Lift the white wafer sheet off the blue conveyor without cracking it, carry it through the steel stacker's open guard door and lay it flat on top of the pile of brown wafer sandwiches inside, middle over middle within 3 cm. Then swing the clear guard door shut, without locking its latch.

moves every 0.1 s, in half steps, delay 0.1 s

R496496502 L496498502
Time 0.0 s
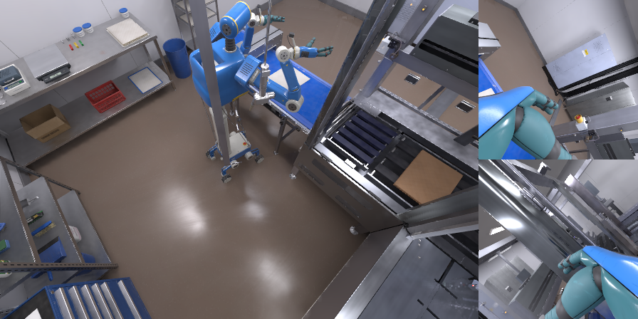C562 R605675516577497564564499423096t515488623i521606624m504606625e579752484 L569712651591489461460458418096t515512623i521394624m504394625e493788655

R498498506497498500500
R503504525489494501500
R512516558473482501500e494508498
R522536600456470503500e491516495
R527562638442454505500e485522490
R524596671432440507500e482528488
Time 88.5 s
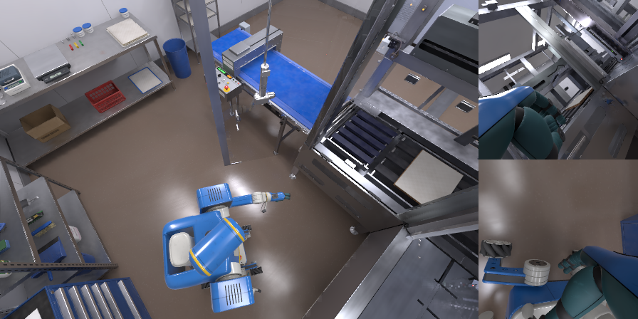C562 R491978224504567574451565443096t515488623i521606624m504606625e472852206 L565847350564576510425565489007t521456581i521434625m504434626e440851342

B469498502
B476499502
B483499501
B489500501
hold
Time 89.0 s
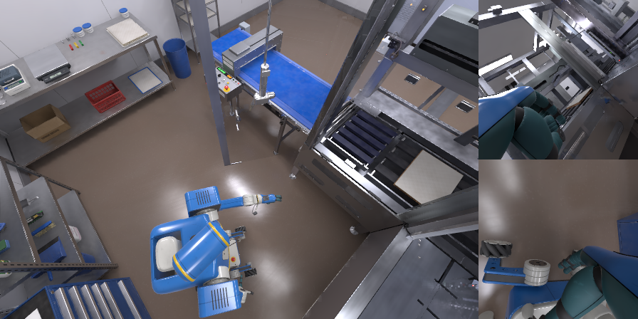C562 R478978220504567574451565442096t515488623i521606624m504606625e457852202 L551847347564576510425565488007t521456581i521434625m504434626e424851338

hold
hold
hold
hold
hold
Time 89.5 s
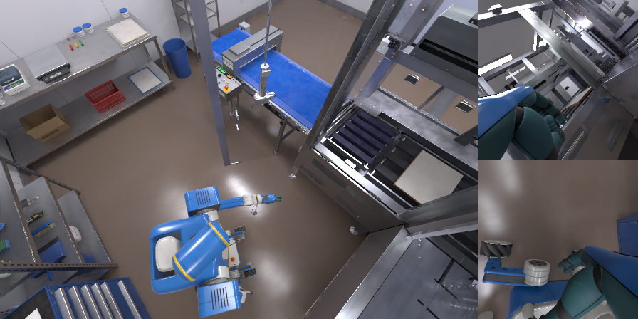C562 R478978220503568574451565442096t515488623i521606624m504606625e457852202 L552847348564576510425565488007t521456581i521434625m504434626e424851338

L460500524
L421504550499502502500
L393506568500502503500
L391504568
L391506568499502502500
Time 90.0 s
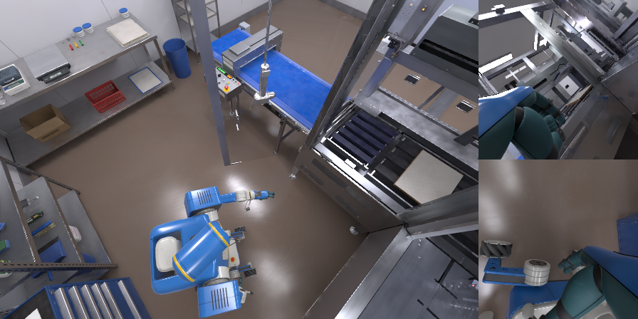C562 R478978220503568574451565442096t515488623i521606624m504606625e457852202 L538848356563577510424564489007t521456581i521434625m504434626e411847344

L393508568499502502500
L393506568500502503500
L395506567500502503500
L395506567500502503500
L395508567500502503500
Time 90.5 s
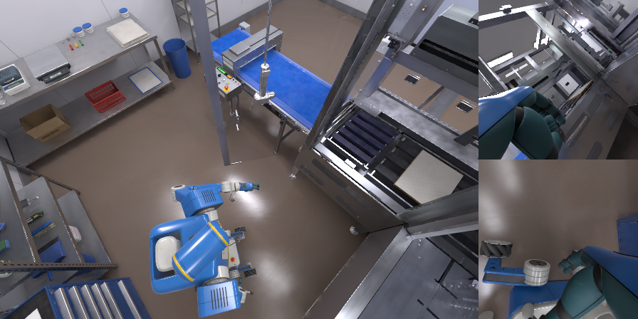C562 R478978220503568574451565442096t515488623i521606624m504606625e457852202 L510850373562578508423562490007t521456581i521434625m504434626e380820359

L395506567500502503500
L395508567
L395506567499502502500
L399506565e474386520
L419504553502502501500e476440491
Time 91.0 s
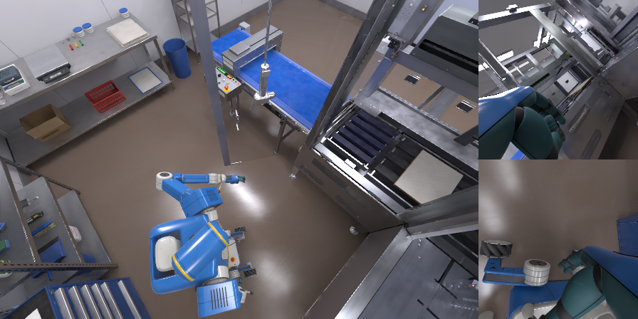C562 R478978220503568574451565442096t515488623i521606624m504606625e457852202 L485852388561579506421561491007t521456581i521434625m504434626e368788367

L439504538502502501500e476500460
L453502529e474532443
L456502526e479532447
L448502533500500503500e482524452
L427504546e483522451
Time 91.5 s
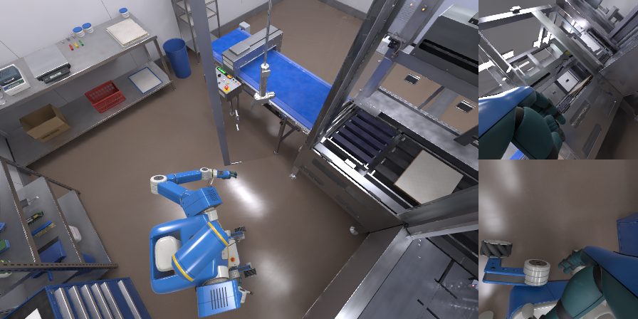C562 R478978220503568574451565442096t515488623i521606624m504606625e457852202 L472853397561579506421561492007t521456581i521434625m504434626e363791357

L407506558499502504500e485518455
L394508564e491514467
L393506565499502502500e496514479
L395506567500502503500e503526484
L399506568500502503500e510542488
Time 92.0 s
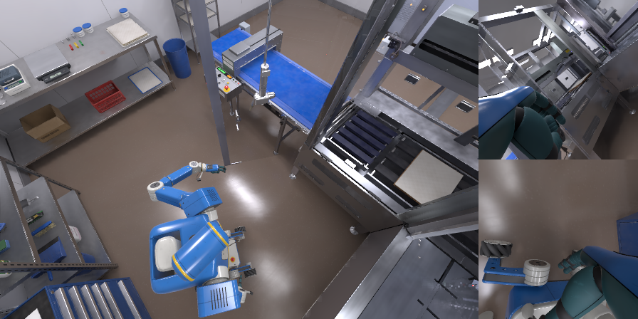C562 R478978220504568574451565442096t515488623i521606624m504606625e457852202 L448855411559581505420559493007t521456581i521434625m504434626e361795349

L399506568500502503500e518552494
L408506569500502503500e525550510
L428504573500504503500e529532537
L457504581
L491500591499506502500
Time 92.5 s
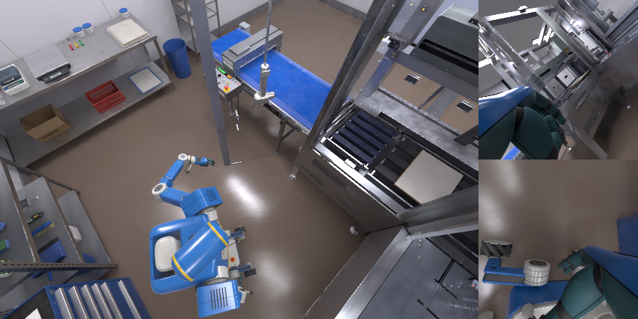C562 R478978220504568574451565442096t515488623i521606624m504606625e457852202 L429857425558581504419558495007t521456581i521434625m504434626e365804350

L517498596500506500500
L533498596502508501500
L541498590502506501500
L549496576502506501500
L560494556
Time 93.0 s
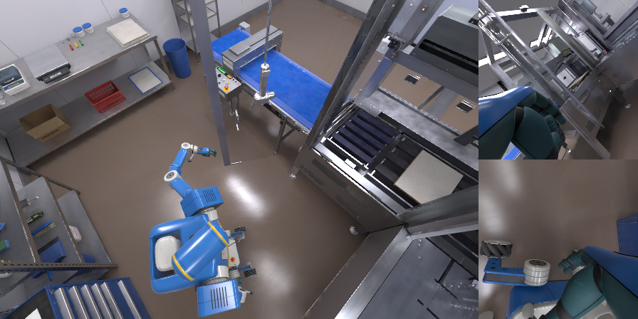C562 R478978220503568574451565442096t515488623i521606624m504606625e457852202 L433858447558581500419558499007t521456581i521434625m504434626e379806373

L572494538502504501500
L580496521
L586496511500502503500
L587496504502502501500
L581496499500502500500
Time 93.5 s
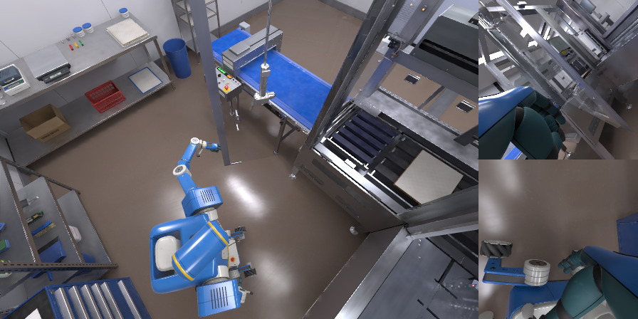C562 R478978220503568574451565442096t515488623i521606624m504606625e457852202 L451857455557582499418557502007t521456581i521434625m504434626e392807383

L568496489500502500500
L554496477e499514492
L540496466
L529496454
L523496446501502498500
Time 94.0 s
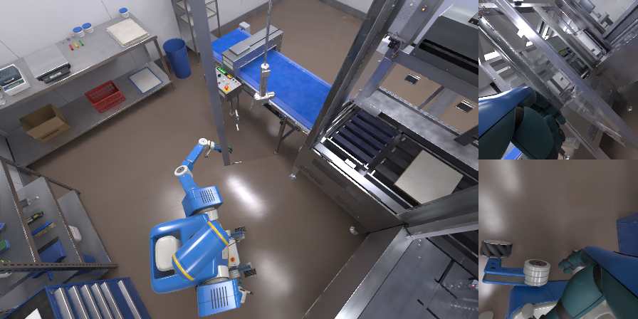C562 R478978220503568574451565442096t515488623i521606624m504606625e457852202 L465857450557582498418557503007t521456581i521434625m504434626e392809382

L523496436
L524496429501504498500
L526496420500506500500
L532498410498508499500
L538498402500508500500i501498501
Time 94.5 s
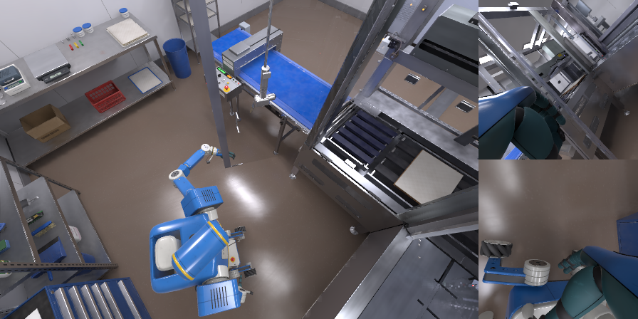C562 R478978220504568574451565442096t515488623i521606624m504606625e457852202 L471857436557582496418558505007t521456581i521435625m504434626e385810376

L543496399501508498500i502497501
L548496393501510498500e477508468
L554496392500508497500
L556498393498508499500i500498500
L560498394498510499500i498500499
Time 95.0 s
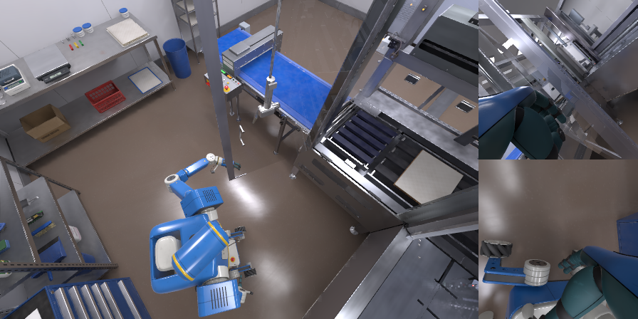C562 R478978220504568574451565442096t515488623i521606624m504606625e456852202 L482857412558581493419558510008t521456581i523432626m504434626e379810368

L563498397500510500500i497502498
L566496399501510498500i497503498
L568496400500508497500i499502500e514506511
L571496400500510497500i501500501
L573498400498510499500i504500502
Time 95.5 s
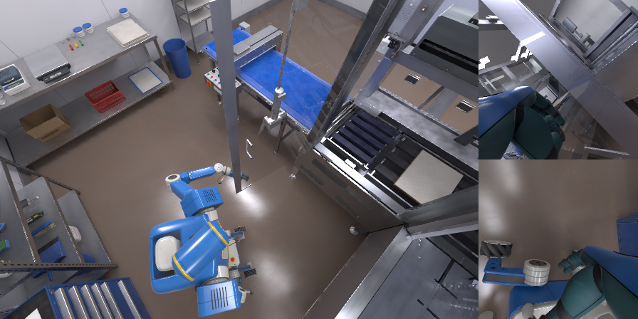C562 R478978220503568574451565442096t515488623i521606624m504606625e457852202 L499857387558581488421559516006t521456581i520436624m504434626e380811369

L574498403500508500500i504498502
L575500404500508500500i504497502
L578498406i502495501
L584498409500502497500i499495500
L586498413500498497500i496494499
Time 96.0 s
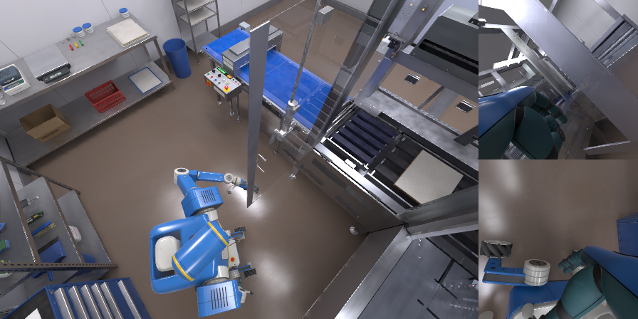C562 R478978220503568574451565442096t515488623i521606624m504606625e457852202 L516858367557580485422559520008t521456581i524433627m504434626e390809380

L588500417500494497500i496495499
L589500422500494500500i496502498
L593500433500492500500i498506498
L600500447i501506499
L607500466500494500500i502502501
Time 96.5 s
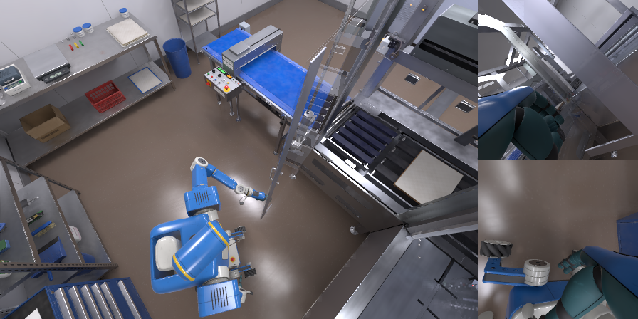C562 R478978220503568574451565442096t515488623i521606624m504606625e457852202 L537858350559579488422561516007t521456581i519434624m504434626e419805397

L613498481500496500500
L617498495500494500500i502497502e610518491
L618498503500494500500i502497502e607514486
L616498512500494500500i503495502e599510482
L611498515500496500500i502496501e590510478
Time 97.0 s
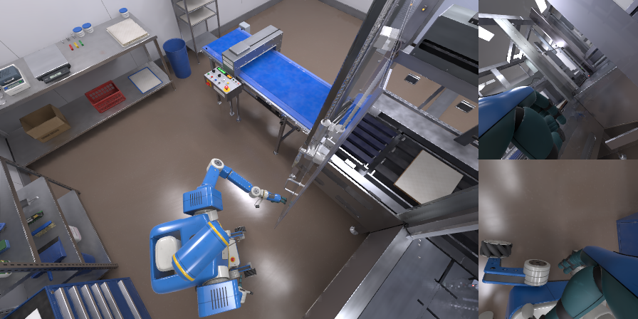C562 R478978220503568574451565442096t515488623i521606624m504606625e457852202 L567859348560579490421561512008t521456581i523433627m504434626e450812396

L605498520501496498500i500498499e584506475
L596498521501494498500i498499499e575506474
L588498525i497502498e568504473
L579498523498494499500i499503499e563504473
L571498527
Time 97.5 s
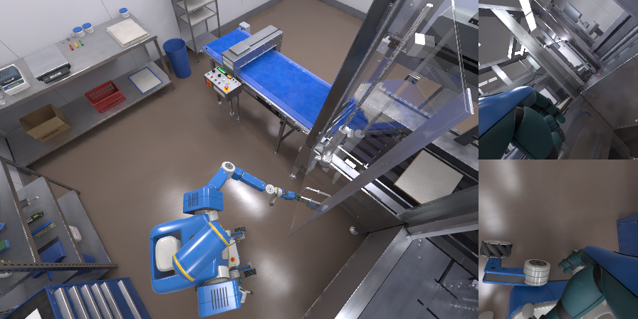C562 R478978220503568574451565442096t515488623i521606624m504606625e457852202 L590859354561579493421561509008t521456581i521433625m504434626e468813390

L564498523500496500500
L561496526501496498500
L552496522
L531496512m499498500
L512496504
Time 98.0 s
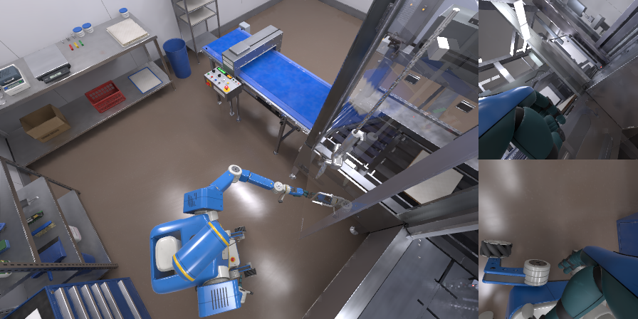C562 R478978220503568574451565442096t515488623i521606624m504606625e456852202 L603859360561579494422562507007t521456581i521434625m504434626e477814385

hold
hold
Lm501501500
hold
hold
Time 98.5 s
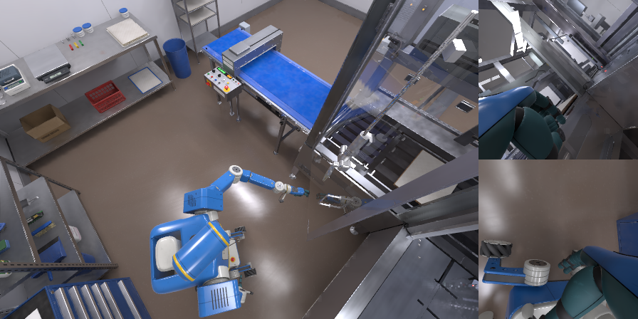C562 R478978220503568574451565442096t515488623i521606624m504606625e456852202 L604859360562579494422562507007t521456581i521434625m504434625e478813384

hold
hold
hold
L497498497
L495498496 B501501500
L494496495 B502501500
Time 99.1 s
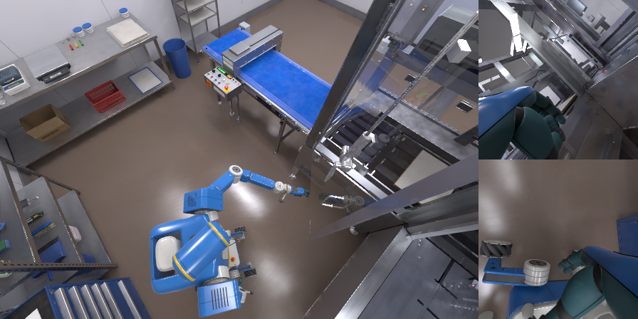C562 R478978220503568574451565442096t515488623i521606624m504606625e457852202 L603860360561579494422562507007t521456581i521434625m504434625e478814384

L493496497 B503501500
L493498497 B504502500
L491498492 B505503500
L489496491 B505503500
L486498491 B505502500
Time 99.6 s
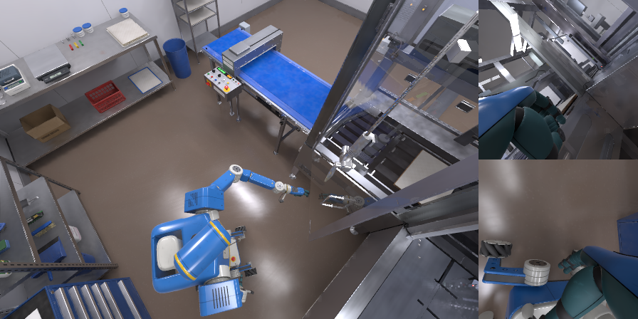C562 R479978221503568574451565442096t515488623i521606624m504606625e458852203 L604859360562579494422562507007t521456581i521434625m504434625e478814386

L485498490 B506503500
L483496486 B508504500
L483498486 B508504500
L483498486 B509504500
L482498488 B509505500
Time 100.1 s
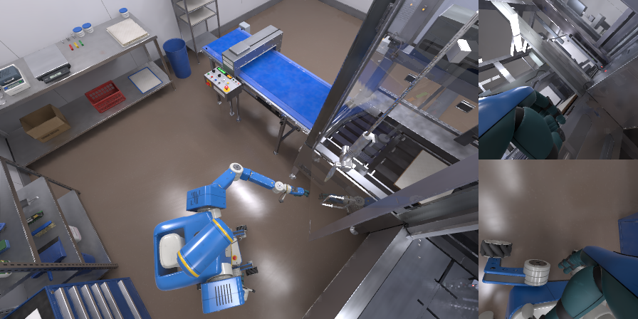C562 R482978224503568574451565442096t515488623i521606624m504606625e461852206 L603860360561579494422562507007t521456581i521434625m505434625e479814390

L480494484 B510505499
L477498484 B510505499
L477498481 B511505500
L477496481 B512506500
L477496481 B513506500
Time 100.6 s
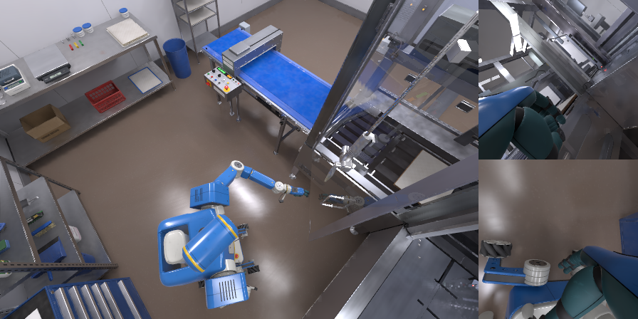C562 R487978228503568574451565442096t515488623i521606624m504606625e466852210 L603859360562579494422562507007t521456581i521434625m505434625e481815395

L474498481 B513506500
L472498480e488498506 B513507500
L471496479 B514507500
L472496477 B514507500
L472500477 B515507499
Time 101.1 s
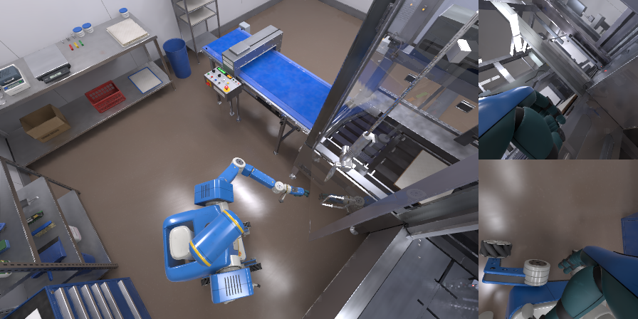C562 R492978232504568574451565442096t515488623i521606624m504606625e471852214 L603859360562579494422562507007t521456581i521434625m505434625e483815400

L470498476 B515508499
L469498475 B516508500
L468498476 B515507500
L468496476 B516507500
L468496476 B516508500
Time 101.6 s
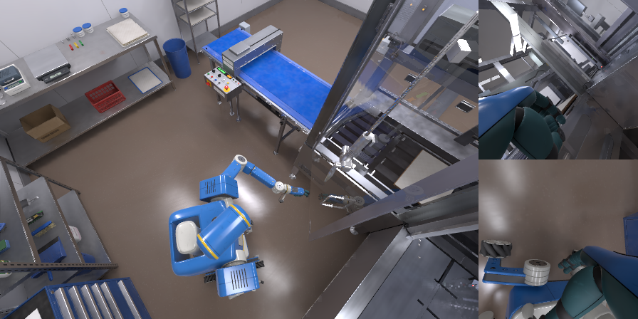C562 R499978238504568574451565442096t515488623i521606624m504606625e478852219 L604860360562579494422562507007t521456581i521434625m505434625e486816406

L467496474e489502504 B516508500
L469498475 B516508499
L467498474 B517508499
L466498472 B517509500
L467498474 B516508500
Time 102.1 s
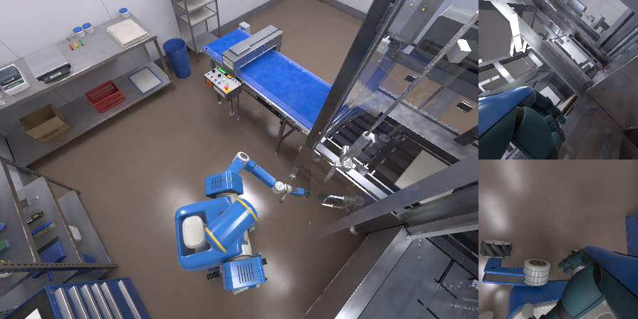C562 R506978244504568574451565443096t515488623i521606624m504606625e485852225 L604859360562579494422562508007t521456581i521434625m505434625e490817413

L466496472 B517508500
L466496475 B517508500
L467498474 B517509500
L469498475e488506498 B516508499
L466498475e491506498 B516508499
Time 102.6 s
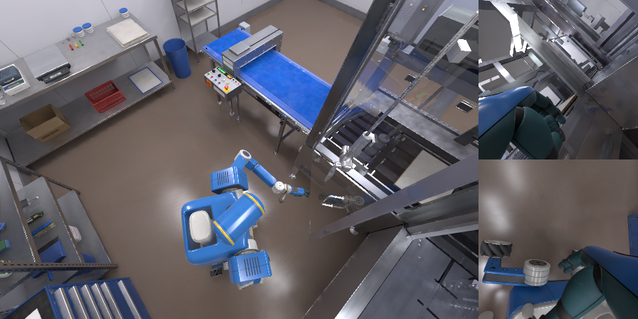C562 R513978250504568574451565443096t515488623i521606624m504606625e492852231 L604859360561579494422562508007t521456581i521434625m505434625e493820418

L466496475e490504500 B516508500
L467498474 B516508500
L469498475 B516507500
L470498476500498500500 B515507500
L470496476 B515508500
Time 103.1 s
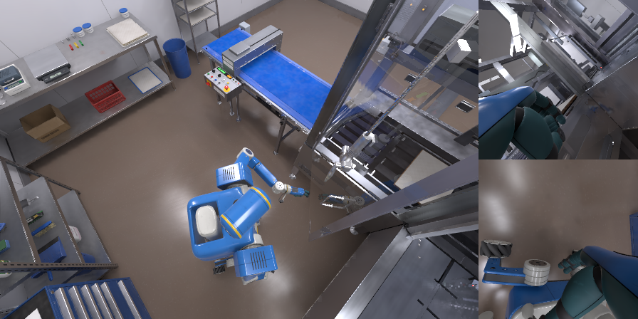C562 R521978256504568574451565443096t515488623i521606624m504606625e500852238 L604860359561579494422562508007t521456581i521434625m505434625e498822424

L468496476 B515508499
L469498478 B515507499
L471498479 B514507500
L472498477 B513507500
L474498479 B513506500
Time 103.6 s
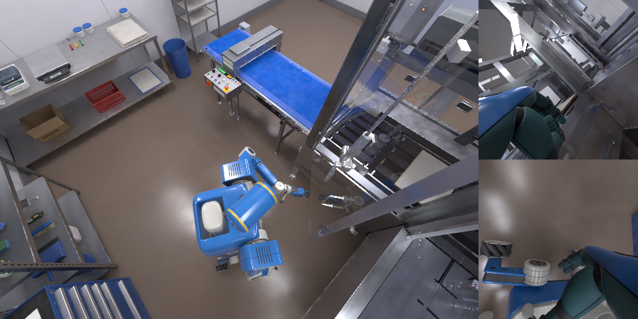C562 R527978261504568574450565443096t515488623i521606624m504606625e507852243 L604859359561579494422562507007t521456581i521434625m505434625e501825428

L472496480e494504498 B513506500
L475496480 B512506500
L478498482 B511506500
L477498484 B511505500
L477496484 B510505500
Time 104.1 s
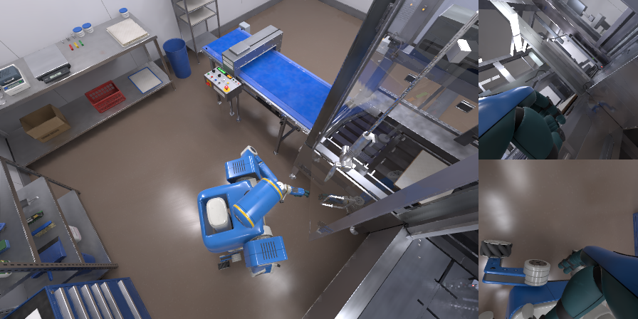C562 R532978265504568574450565443096t515488623i521606624m504606625e511852247 L604860359561579494422562507007t521456581i521434625m505434625e504826430

L480496484 B509505499
L481498485 B509505499
L481498485 B509504500
L483498489 B508503500
L486498489 B507503500
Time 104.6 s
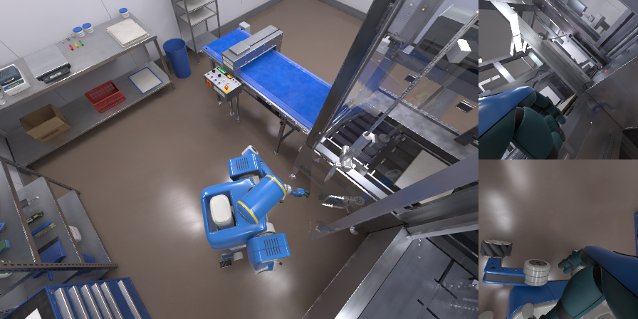C562 R536978269504568574450565443096t515488623i521606624m504606625e515852250 L603859359561579494422562507007t521456581i521434625m505434625e507828432

L486496489 B506503500
L488498490 B505503500
L488498493 B504503500
L489498494 B504502500
L491496495 B503501500
